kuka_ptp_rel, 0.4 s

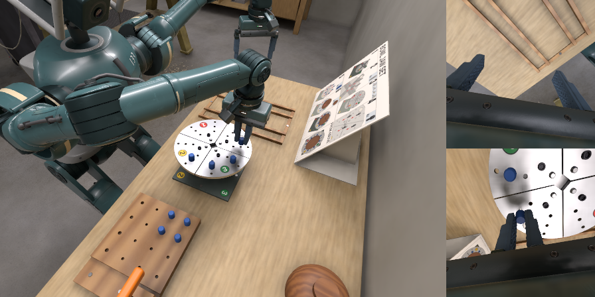R joints 120 4 -108 74 -57 85 -26, 470 28 139, 0 0 -100, -100 0 0, 14. L joints 149 65 -125 105 -64 104 158, 380 349 204, 0 1 -100, -84 -54 -1, 106. Torso joints 257. Base. Camera 592 -429 617, -24 62 -75, 91 40 5

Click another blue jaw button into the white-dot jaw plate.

R: PTP_REL {A1 -0.89, A2 0.26, A3 -0.52, A4 1.08, A5 -0.78, A6 -1.29, A7 0.50}
R: GRIP(0.5)
